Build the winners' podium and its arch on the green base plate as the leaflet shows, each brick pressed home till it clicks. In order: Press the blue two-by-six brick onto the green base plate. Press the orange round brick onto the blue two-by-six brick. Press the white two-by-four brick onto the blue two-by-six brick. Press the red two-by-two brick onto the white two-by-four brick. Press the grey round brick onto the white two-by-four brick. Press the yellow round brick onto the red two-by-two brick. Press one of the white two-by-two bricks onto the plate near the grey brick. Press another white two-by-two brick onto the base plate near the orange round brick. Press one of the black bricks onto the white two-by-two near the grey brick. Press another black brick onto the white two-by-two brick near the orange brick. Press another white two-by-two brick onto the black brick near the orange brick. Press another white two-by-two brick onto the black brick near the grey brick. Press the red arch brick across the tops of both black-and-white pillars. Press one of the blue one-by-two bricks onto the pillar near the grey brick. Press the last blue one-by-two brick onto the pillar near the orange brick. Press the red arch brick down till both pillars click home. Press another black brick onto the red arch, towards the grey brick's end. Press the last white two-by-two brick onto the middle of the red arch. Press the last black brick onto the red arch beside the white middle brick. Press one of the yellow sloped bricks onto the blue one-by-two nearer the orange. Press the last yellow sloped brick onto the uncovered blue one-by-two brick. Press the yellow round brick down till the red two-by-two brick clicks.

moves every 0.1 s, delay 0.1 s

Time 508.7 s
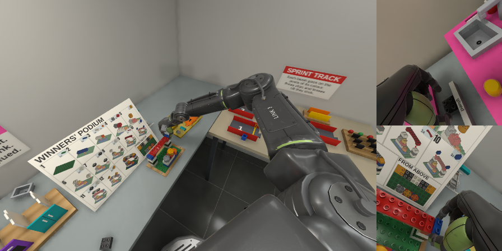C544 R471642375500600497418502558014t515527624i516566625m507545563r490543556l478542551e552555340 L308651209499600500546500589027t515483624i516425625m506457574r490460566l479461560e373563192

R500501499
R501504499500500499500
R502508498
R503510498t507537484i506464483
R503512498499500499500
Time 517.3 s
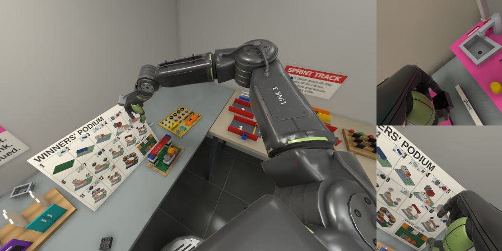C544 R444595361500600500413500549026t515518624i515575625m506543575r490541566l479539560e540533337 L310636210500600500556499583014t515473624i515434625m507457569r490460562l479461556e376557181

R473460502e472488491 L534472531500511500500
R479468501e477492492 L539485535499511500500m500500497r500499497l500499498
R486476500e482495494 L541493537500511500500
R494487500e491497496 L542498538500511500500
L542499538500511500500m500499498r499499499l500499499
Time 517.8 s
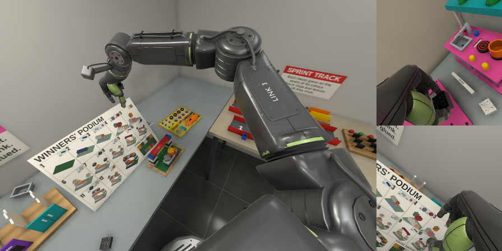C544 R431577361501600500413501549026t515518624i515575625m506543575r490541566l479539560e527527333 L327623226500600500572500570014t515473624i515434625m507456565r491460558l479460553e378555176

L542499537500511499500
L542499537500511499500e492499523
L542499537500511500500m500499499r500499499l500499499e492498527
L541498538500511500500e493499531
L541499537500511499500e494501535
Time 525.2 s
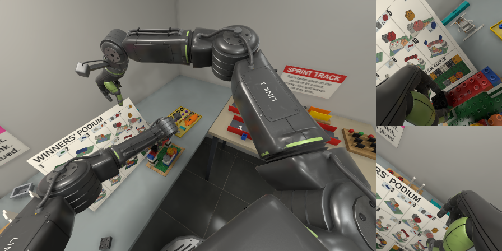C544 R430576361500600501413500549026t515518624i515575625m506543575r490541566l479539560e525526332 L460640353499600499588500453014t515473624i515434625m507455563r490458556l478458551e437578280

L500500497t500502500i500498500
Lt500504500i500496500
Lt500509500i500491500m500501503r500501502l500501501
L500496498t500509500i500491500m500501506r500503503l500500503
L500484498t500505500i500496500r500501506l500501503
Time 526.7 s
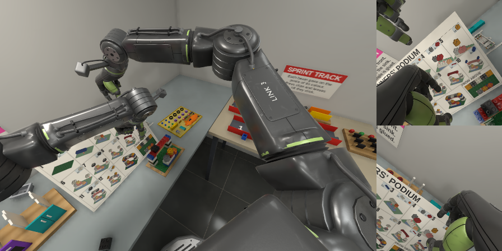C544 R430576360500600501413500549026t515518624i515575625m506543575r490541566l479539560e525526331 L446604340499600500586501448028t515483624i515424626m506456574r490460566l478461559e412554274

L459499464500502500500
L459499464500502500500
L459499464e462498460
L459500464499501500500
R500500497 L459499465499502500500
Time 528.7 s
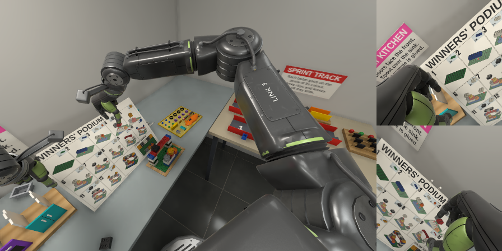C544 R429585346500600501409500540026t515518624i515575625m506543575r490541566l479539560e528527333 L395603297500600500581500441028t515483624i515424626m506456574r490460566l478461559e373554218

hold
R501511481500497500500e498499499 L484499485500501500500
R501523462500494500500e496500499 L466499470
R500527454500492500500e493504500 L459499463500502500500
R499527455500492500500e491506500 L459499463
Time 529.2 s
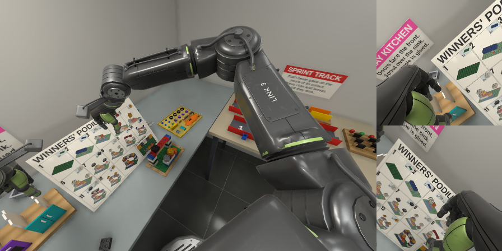C544 R429592335500600501406500535026t515518624i515575625m506543575r490541566l479539560e527527332 L385603289500600499580500440028t515483624i515424626m506456574r490460566l478461559e371554207

R500528457500492500500e488507499 L459499465500502500500
R501528458500492501500e487509499 L460499467500502500500
R501528458499492501500e485512499 L461498467501502500500
R501528457499492500500e482514498 L461498466501502500500
R500527456500492500500e480516497 L461499465
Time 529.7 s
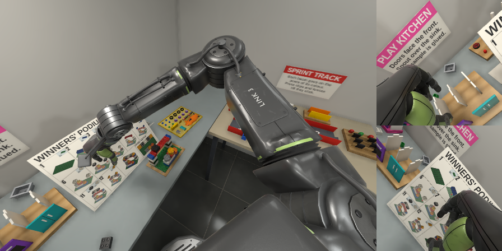C544 R429608313500600500402500520026t515518624i515575625m506543575r490541566l479539560e521531332 L363603270500600500578500437028t515483624i515424626m506456574r490460566l478461559e376554180

R500527456500492500500e478519496 L460499465500501500500
R501527457500492500500e479522496 L460499465500502500500
R501528458500492500500e479524495 L460499465500502500500
R501528457500492500500e478526493 L461500466500502501500
R500528457500492500500e475527489 L461503467500502501500
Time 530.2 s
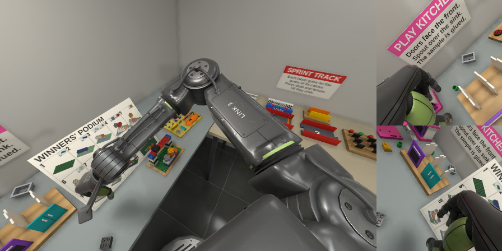C544 R428624289500600501400500505026t515518624i515575625m506543575r490541566l479539560e510542331 L340604251500600500576500435028t515483624i515424626m506456574r490460566l478461559e384554164

R500528458499492500500 L463512468500502500500
R500529460499492501500e484542490 L467523471500502500500
R501532464500493501500e492557491 L476536478500502501500
R501532470500494500500e498561489 L486544487
R501528482500495501500e504550490 L494548495500502501500
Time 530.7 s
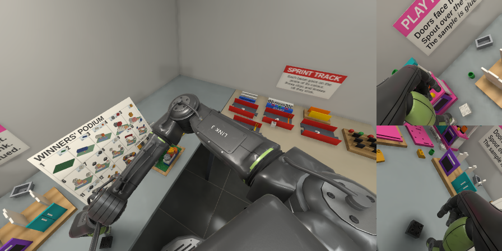C544 R428641268500600500400500491026t515518624i515575625m506543575r490541566l479539560e501563326 L322617237500600500573500432028t515483624i515424626m506456574r490460566l478461559e386554161

R502524494e507537493 L499551498
R502513500e504519496 L501550500500501500500
R502504499500500500500e500505498 L501547500501501500500
Re499501499 L501538500501501501500
L501527499500501501500
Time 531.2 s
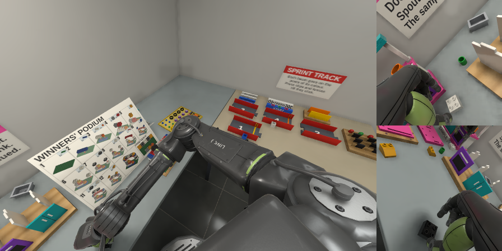C544 R428650265500600500401500487026t515518624i515575625m506543575r490541566l479539560e503580322 L321644235501600500571500430028t515483624i515424626m506456574r490460566l478461559e381556169

L502513500
L502502500
hold
hold
R501499500
hold
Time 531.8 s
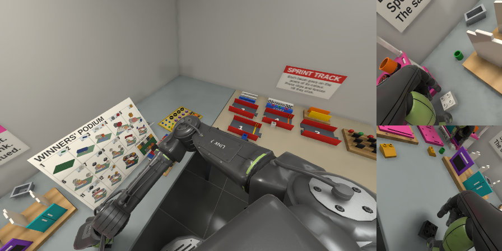C544 R428649265500600500401500488026t515518624i515575625m506543575r490541566l479539560e503580322 L321650235500600500571500429028t515483624i515424626m506456574r490460566l478461559e380558172

R501499501 L503498501
L503498502
R502499501
hold
hold
hold
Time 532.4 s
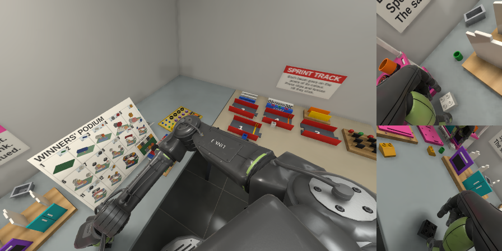C544 R428649265500600500401500488026t515518624i515575625m506543575r490541566l479539560e503580323 L321650236500600500571500429028t515483624i515424626m506456574r490460566l478461559e380558172

R500511501t500503500i500498500m500500499l500500499e504517495
R499522501t500510499i501491499m500500498r500500498l500500498e506526491
R500520501t500505500i500496500m500500499r500499500l501500500e503519492
R501511500i500497500m500500501
R501505499t499498501i499498501r500500501l500500501
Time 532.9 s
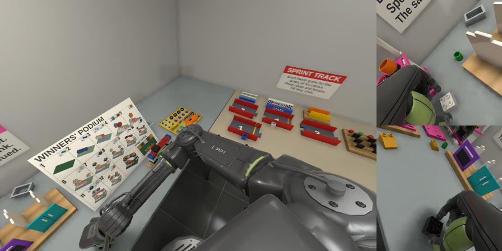C544 R427657266500600500401500488017t515525624i516570625m506543573r490540566l479539559e505587320 L321650236500600500571500429028t515483624i515424626m506456574r490460566l478461559e380558172

Rt500497501
R501499500i500496500
Ri500494500
Ri500494500
Ri500497500
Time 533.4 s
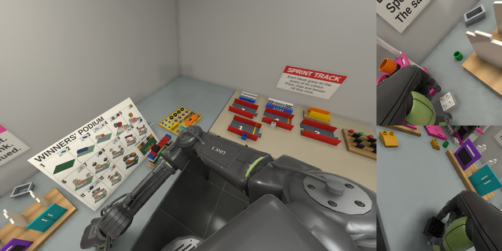C544 R427658266500600500401500488018t515521625i515566626m506543574r490540566l478539560e505588320 L321650236500600500571500429028t515483624i515424626m506456574r490460566l478461559e380558172

Rt501518496i502486495m500500498r500500498l501500499
Rt503533490i505474489m500500497r500500497l501500497
Rt504542483i507465482m500500497r500500497
Rt504540484m500500497r500500497l501500497
Rt507538484i501464481m500500497r500500497l501500497
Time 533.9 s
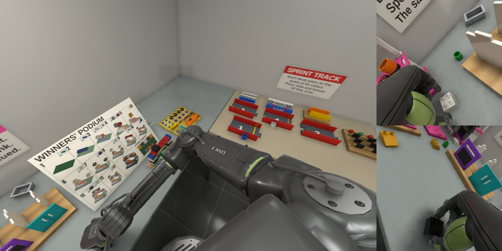C544 R427658266500600500401500488014t512525624i519564626m506543571r490540563l479539557e505588320 L321650236500600500571500429028t515483624i515424626m506456574r490460566l478461559e380558172

Rt509538484m500500497r500500497
Rt509539484i506465482m500500497r500500497l500500498
hold
Rt508539484m500500497r500501497l500500498 Le500502501
hold
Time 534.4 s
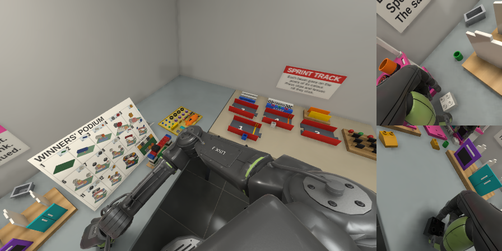C544 R427658266500600500401500488014t514524624i516564625m506543567r491540559l479539554e505588320 L321650236500600500571500429028t515483624i515424626m506456574r490460566l478461559e380558172

Rm500500497l500501498 Le500501501
L502498500e499501501
Rt505539483m500501498r499501499 Le499501501
Le499501501
Rt504539483m500501499r499501499l500501499 Le499500502
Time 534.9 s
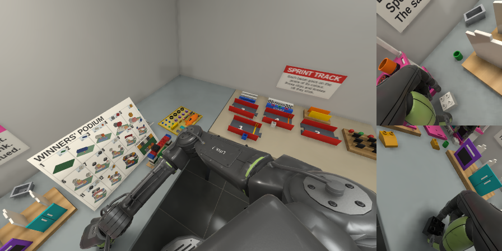C544 R427658266500600500401500488015t517524625i515564625m506544563r490541557l479540552e505588320 L321649236500600500571500429028t515483624i515424626m506456574r490460566l478461559e380558172

Le499500502
Le499501501
Rr500502499l500501500 Le499501501
Le499500501
Le499500501
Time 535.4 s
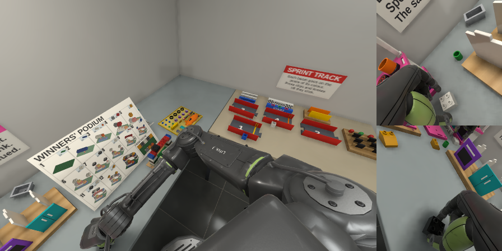C544 R427658266500600500401500488015t517525624i515564625m506545563r490543556l478542551e505588320 L321650236500600500571500429028t515483624i515424626m506456574r490460566l478461559e380558172

Le499501501
Le499501501
Le499500501
Rt502538484 Le499500502
Le510529486
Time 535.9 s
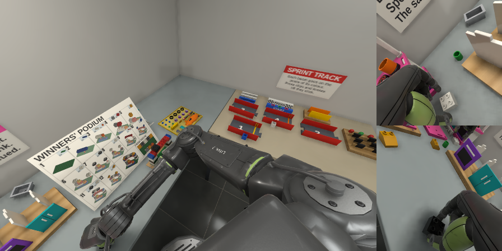C544 R427658266500600500401500488015t517525624i515564625m506545563r490543556l478542551e505588320 L321649236500600500571500429028t515483624i515424626m506456574r490460566l478461559e380557172

L503499500e513537484
Le517546481
Le514539483
Le508523489
Re497499499 Le525569476
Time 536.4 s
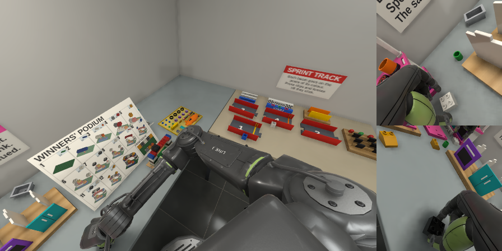C544 R427657266500600500401500488015t516525624i515564625m506545563r490543556l478542551e505588320 L321649236500600500571500429028t515483624i515424626m506456574r490460566l478461559e380557172

L502493496
hold
hold
hold
R501485499500501500500 L490492453499489501500
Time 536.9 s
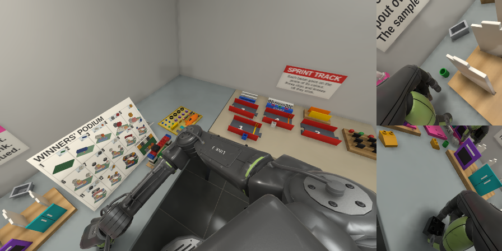C544 R427658266500600500401500488015t516525624i515564625m506545563r490543556l478542551e505587320 L326650249501600501563500422028t515483624i515424626m506456574r490460566l478461559e379566175

R502471501500502500500e498482505 L492488458499490501500
R507464511500507500500e504479510 L493492466498492502500
R513463522500513500500e512481515 L495502477
R520473532500516500500 L501507493
R524482541500517500500 L501500503
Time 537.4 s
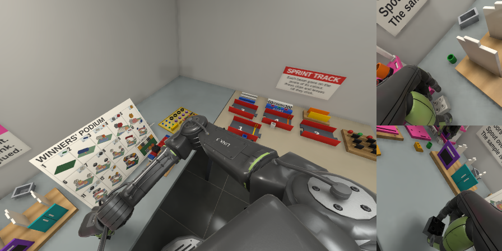C544 R431644273499600500400499501015t516525624i515564625m506545563r490543556l478542551e508581325 L324652240500600500570500428028t515483624i515424626m506456574r490460566l478461559e386577168

R526491546500517499500t502538484i507464482
R526495546500517499500e533494515
R526497544500517500500e533494512
R526497544500516500500
R525497543500516499500
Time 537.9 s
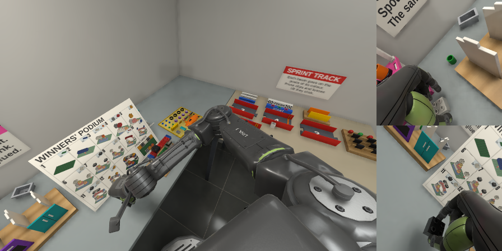C544 R444640297500600500406500533015t514525624i515564625m506545563r490543556l478542551e527578334 L324652240500600500569500428028t515483624i515424626m506456574r490460566l478461559e386578167

R524498540501515499500
R520498533501512500500
R514499524500508500500e515495503
R508499512500505500500
hold
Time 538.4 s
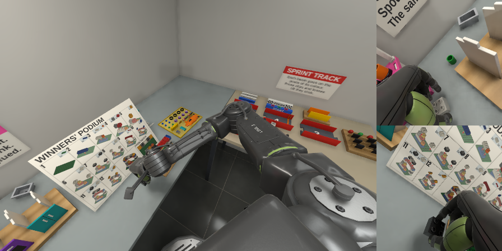C544 R454639315500600500416500553015t514525624i515564625m506545563r490543556l478542551e542576337 L324652240500600500569500428028t515483624i515424626m506456574r490460566l478461559e386577167

hold
hold
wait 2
L501498499
Rt506538484 L501498498
hold
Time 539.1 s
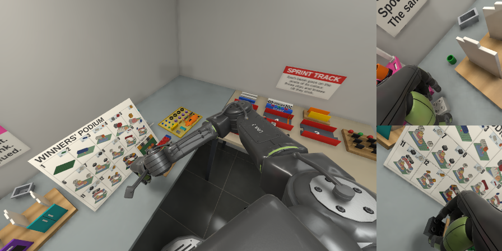C544 R454639315500600500416500554015t514525624i515564625m506545563r490543556l478542551e542576337 L323652240500600500569500428028t515483624i515424626m506456574r490460566l478461559e386577167

hold
hold
L497491492500499500500
L494486486501498500500
L496495489
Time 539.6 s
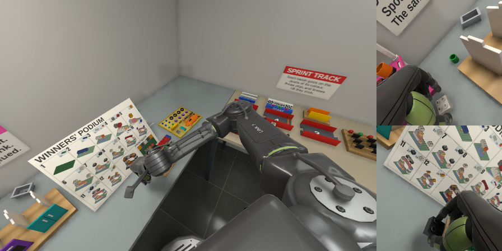C544 R454639315500600500416500554015t515525624i515564625m506545563r490543556l478542551e543576337 L322649237500600500570500429028t515483624i515424626m506456574r490460566l478461559e386576167

L499506495500499500500
L500506498
hold
L502499500
L502498500
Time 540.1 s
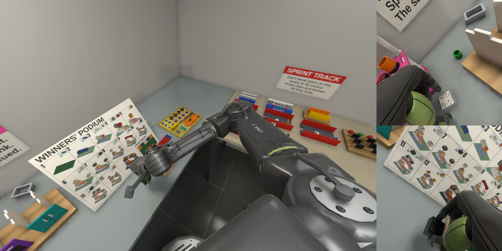C544 R454639315500600500416500554015t515525624i515564625m506545563r490543556l478542551e543576337 L321651235500600500571500430028t515483624i515424626m506456574r490460566l478461559e386575166

L501498500
L494498502
L489498504
L493498503
L499499501
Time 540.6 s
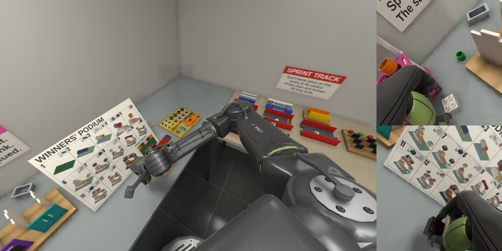C544 R454639315500600500416500554015t515525624i515564625m506545563r490543556l478542551e542576337 L318651236500600500571500430028t515483624i515424626m506456574r490460566l478461559e385578168

hold
hold
R508493509500502500500 L501512499t500499500i500502500
R516487520500504500500 L501524499t501493499i501508499m500500499r500500499
R525487532500505500500 L502522500t500495500i500506500m501500500r500500501
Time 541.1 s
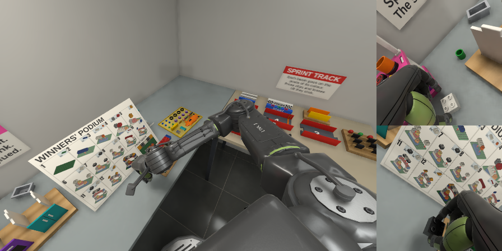C544 R456637318500600500417500556015t515525624i515564625m506545563r490543556l478542551e544575338 L318655236500600500571500430027t515482624i515424626m506456574r490460566l478461559e386580170

R531490539500506500500e538484501 L502511500t500496500i500505500m500500501r500500501
R534492542500508500500e538483499 L502503500t500498500i500504500m500500501
R534494542500508500500 Lt500497500i500505500
R534495543500507500500 Lt500497500i500505500r500500499
R534495543500507500500 L501497499t500495500i500506499
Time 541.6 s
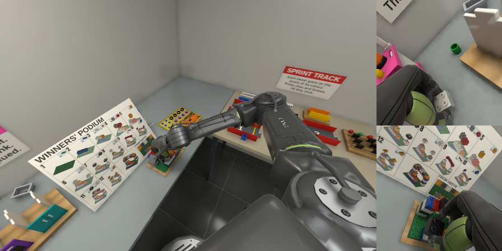C544 R473633340500600500425500566015t515525624i515564625m506545563r490543556l478542551e563567337 L317660236500600500571500430018t515477624i515432626m506457575r490460567l478461559e387586171

R534495543500508500500 L501486499t501481495i503520493m500500497r500500497l501500499
R534494543500508500500 L501472499t503467488i505532486r500500497l501500497
R534494544500508500500e522490492 L503458500500501500500t504463484i506535483m500500497r500500497
R534495543501507500500e517491493 L507452501500503500500t504462484i505536483m500500497r500500497l501500498
R531496539501506500500e513492494 L515456505500504500500i504536482m500500497r500500497l500500498e499471487
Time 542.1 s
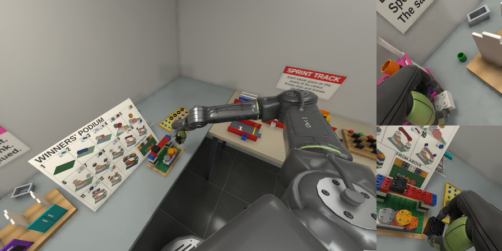C544 R491631364500600500435501576015t515525624i515564625m506545563r490543556l478542551e579563332 L318647236500600500570500429014t514474624i518434625m506457571r490460563l479460556e385577168

R529496536500506500500 L522463509500503500500t506463484m500500497r500500497l500500498e506493487
R529496535500507500500 L530471511500503500500m500500497r500500497l500500498
R530495537501507500500 L539478514500503500500
R528495535501506500500 L545486517499503500500t506463484m500500497r500499497l500499498
R522496528500505500500 L548493519500504499500
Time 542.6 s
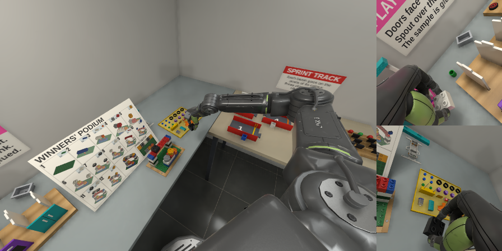C544 R506628384500600500445500584015t515525624i515564625m506545563r490543556l478542551e585560329 L333631243499600500566501425014t515474624i515434625m507456567r490460559l479460554e388573161

R514497517 L549498520500504499500m500500497l500499498
R506498507 L548500519500503500500
L548499519500503500500m500499498r499499499l500499499e497498503
L548500519500504499500
L547504519500504499500
